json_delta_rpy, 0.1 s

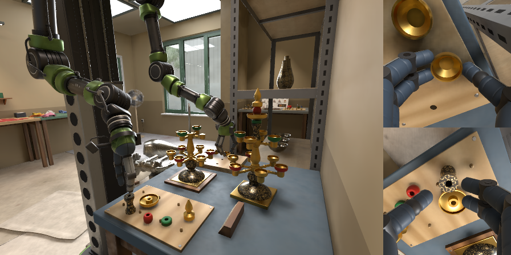R 355 -256 95, 0 0 -100, -90 44 0, 33, tips 0 -25 145, 12 24 146, -12 24 147. L 446 268 35, 0 0 -100, 58 81 0, 31, tips 0 25 146, 12 -24 147, -12 -22 147. Base. Camera 748 -556 333, -51 84 -19, 86 51 -3

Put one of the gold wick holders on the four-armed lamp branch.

{"left": {"grip": 0.11, "thumb": {"thumb_x": 0.0, "thumb_y": -5.1, "thumb_z": -1.7}, "index": {"index_x": 0.0, "index_y": 3.8, "index_z": -1.0}, "middle": {"middle_x": 0.0, "middle_y": 2.8, "middle_z": -1.7}}}
